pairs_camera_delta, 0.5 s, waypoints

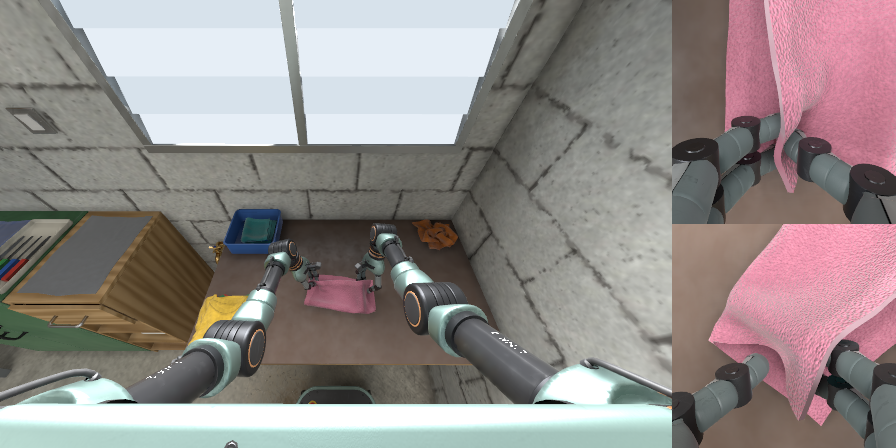R 114 234 843, -17 85 49, -58 -49 65, 19, tips 0 -19 146, 12 18 147, -12 18 147. L -88 227 882, 34 60 72, -10 79 -61, 0, tips 0 6 146, 12 -5 147, -12 -5 147. Base. Head 0 50. Camera 858, 0 -64 -77

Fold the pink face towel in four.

R: position x=-1 y=-3 z=+5 grip=-19 thumb thumb_x=+0 thumb_y=+11 thumb_z=+0 index index_x=+0 index_y=-11 index_z=+0 middle middle_x=+0 middle_y=-11 middle_z=+0 | L: position x=+0 y=+0 z=+0 grip=+1 thumb thumb_x=+0 thumb_y=-34 thumb_z=-23 index index_x=+0 index_y=+26 index_z=-15 middle middle_x=+0 middle_y=+26 middle_z=-16 | base forward=+0 left=+0 turn_left=+0.0 | head pan=+0.0 tilt=-0.1
